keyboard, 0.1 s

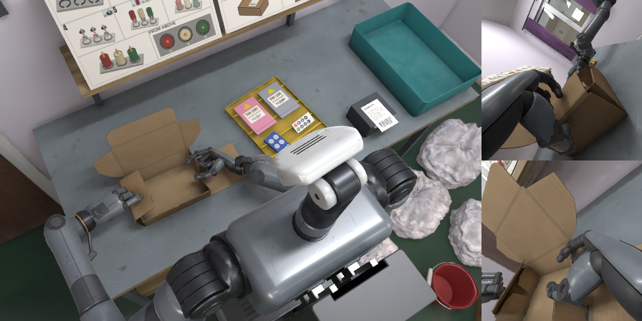R -119 1119 520, -87 17 -47, -46 9 88, 26, tips 22 18 121, 26 76 125, 6 45 64, -13 42 57. L -304 1107 406, 33 75 57, -72 59 -37, 31, tips 17 -14 109, 27 -78 111, 6 -43 75, -13 -40 67. Base. Camera 1189, 2 90 44, 100 -3 0

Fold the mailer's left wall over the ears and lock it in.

R> f1 x17 thumb 0 1 0 index 0 -1 0
